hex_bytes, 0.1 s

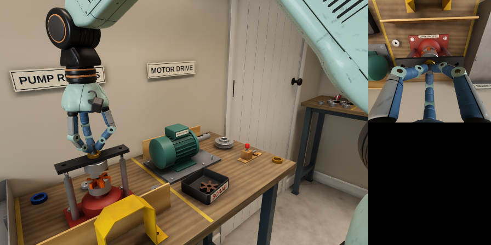R -219 205 455, -1 100 0, -99 -1 -13, 8, tips 0 -12 143, 11 6 144, -11 6 144. Base. Camera 390, -1 31 95, 100 2 0

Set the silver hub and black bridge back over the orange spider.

800803817800800800EFA8007FC80F7F380F800800800800800800800
